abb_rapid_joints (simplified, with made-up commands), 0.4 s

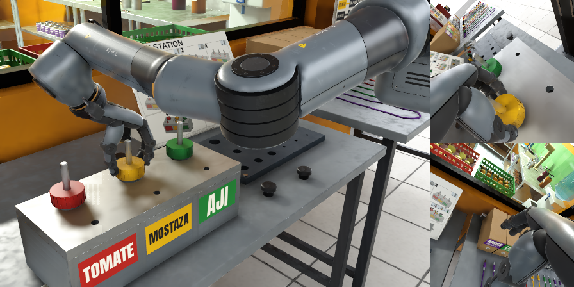R joints 12 79 31 132 74 -113 57, 433 -395 465, -1 0 -100, 90 -43 -1, 96, tips 17 -13 122, 29 106 123, 6 107 125, -18 107 121. L joints 20 74 -17 90 113 -91 -87, 480 403 153, -1 -1 -100, 15 99 -1, 49, tips 16 -14 123, 27 -80 124, 6 -79 124, -14 -43 56. Torso joints 691. Base. Camera -68 907 543, 51 -74 -43, -81 -58 3
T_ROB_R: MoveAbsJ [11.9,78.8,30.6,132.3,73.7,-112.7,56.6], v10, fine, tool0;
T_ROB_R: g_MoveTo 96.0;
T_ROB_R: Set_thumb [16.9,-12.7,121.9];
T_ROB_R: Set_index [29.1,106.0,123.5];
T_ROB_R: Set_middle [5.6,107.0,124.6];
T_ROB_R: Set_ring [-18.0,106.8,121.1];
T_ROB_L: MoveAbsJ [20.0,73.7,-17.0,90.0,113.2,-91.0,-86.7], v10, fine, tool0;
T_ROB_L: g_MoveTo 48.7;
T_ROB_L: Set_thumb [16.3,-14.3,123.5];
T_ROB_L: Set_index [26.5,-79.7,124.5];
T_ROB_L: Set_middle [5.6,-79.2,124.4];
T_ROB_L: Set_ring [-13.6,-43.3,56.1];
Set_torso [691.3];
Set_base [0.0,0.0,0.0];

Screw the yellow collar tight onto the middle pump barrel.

T_ROB_R: MoveAbsJ [11.9,78.7,30.8,132.4,73.8,-112.9,56.7], v10, fine, tool0;
T_ROB_L: MoveAbsJ [32.5,69.7,-28.1,84.0,109.9,-106.6,-108.3], v150, fine, tool0;
T_ROB_L: g_MoveTo 33.7;
T_ROB_L: Set_thumb [19.0,-30.8,121.4];
T_ROB_L: Set_index [25.7,-71.9,123.7];
T_ROB_L: Set_middle [5.6,-70.6,122.5];
T_ROB_L: Set_ring [-13.4,-43.4,56.1];
